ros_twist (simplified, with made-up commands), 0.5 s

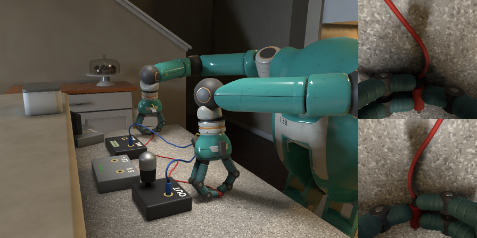R 471 -406 912, -4 -15 -99, 99 -16 -2, 4, tips 0 -14 130, 12 7 130, -12 9 131. L 529 111 911, 1 16 -99, -100 4 0, 4, tips 0 12 129, 12 -9 130, -12 -9 130. Base. Camera 902 615 1250, -47 -85 -24, -88 48 0

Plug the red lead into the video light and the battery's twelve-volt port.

right_twist: {linear: {x: 0.023, y: -0.006, z: 0.139}, angular: {x: 0.13, y: -0.11, z: -0.21}}
right_gripper: {position: 0.000}
right_thumb: {thumb_x: 0.000, thumb_y: 0.000, thumb_z: 0.000}
right_index: {index_x: 0.000, index_y: 0.000, index_z: 0.000}
right_middle: {middle_x: 0.000, middle_y: -0.003, middle_z: -0.001}
left_twist: {linear: {x: 0.019, y: -0.026, z: 0.138}, angular: {x: -0.15, y: 0.00, z: 0.14}}
left_gripper: {position: 0.000}
left_thumb: {thumb_x: 0.000, thumb_y: -0.002, thumb_z: -0.001}
left_index: {index_x: 0.000, index_y: 0.003, index_z: -0.001}
left_middle: {middle_x: 0.000, middle_y: 0.002, middle_z: -0.001}
cmd_vel: {linear: {x: 0.000, y: 0.000}, angular: {z: 0.000}}
